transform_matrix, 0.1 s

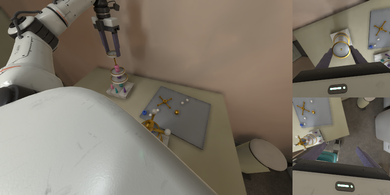R 325 -181 474, 0 0 -100, 0 -100 0, 128. L 402 608 300, 0 0 -100, 27 -96 0, 72. Base. Head 45 49. Camera 126 55 562, 47 46 -75, 70 -71 0
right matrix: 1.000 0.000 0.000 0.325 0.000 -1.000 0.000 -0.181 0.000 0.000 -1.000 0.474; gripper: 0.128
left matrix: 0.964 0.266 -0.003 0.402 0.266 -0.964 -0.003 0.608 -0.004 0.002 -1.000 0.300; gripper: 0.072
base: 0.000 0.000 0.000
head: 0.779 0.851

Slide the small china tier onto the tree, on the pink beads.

left matrix: 0.964 0.267 -0.003 0.403 0.267 -0.964 -0.004 0.607 -0.003 0.003 -1.000 0.293; gripper: 0.062
